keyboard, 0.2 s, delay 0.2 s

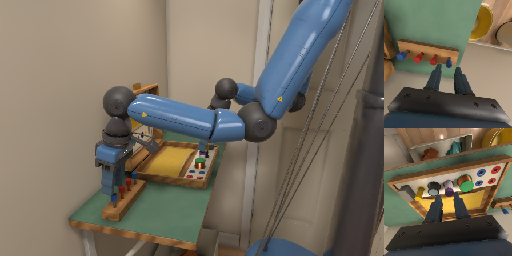R 41 346 840, -33 94 8, -24 0 -97, 29. L -203 341 558, -19 98 5, -24 0 -97, 32. Base. Camera 430, 0 31 95, 100 -1 0

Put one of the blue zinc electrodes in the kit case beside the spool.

R> d3 r3 w43 z40
